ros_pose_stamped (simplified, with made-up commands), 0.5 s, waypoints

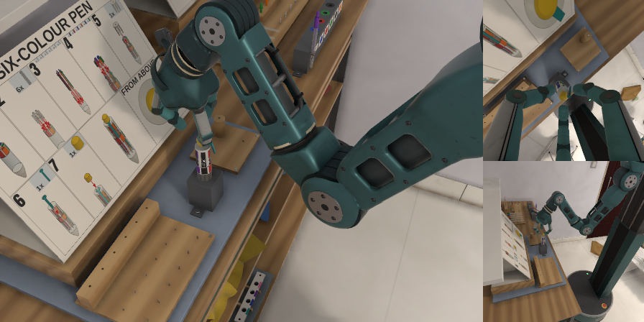R 497 -90 202, 6 -23 -97, -92 -38 3, 36, tips 0 -25 153, 23 13 153, -24 14 153. Base. Camera 146 419 760, 32 -61 -73, -89 -46 0
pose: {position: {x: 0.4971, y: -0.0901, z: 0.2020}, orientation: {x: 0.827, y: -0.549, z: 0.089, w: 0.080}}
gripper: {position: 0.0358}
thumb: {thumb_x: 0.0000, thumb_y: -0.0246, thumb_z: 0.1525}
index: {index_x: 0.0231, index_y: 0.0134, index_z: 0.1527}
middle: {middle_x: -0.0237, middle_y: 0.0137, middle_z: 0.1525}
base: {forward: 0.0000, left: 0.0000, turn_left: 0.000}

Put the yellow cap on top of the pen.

pose: {position: {x: 0.4858, y: -0.0804, z: 0.1903}, orientation: {x: 0.799, y: -0.572, z: 0.137, w: 0.124}}
gripper: {position: 0.0162}
thumb: {thumb_x: 0.0000, thumb_y: -0.0209, thumb_z: 0.1514}
index: {index_x: 0.0171, index_y: 0.0100, index_z: 0.1515}
middle: {middle_x: -0.0192, middle_y: 0.0107, middle_z: 0.1513}
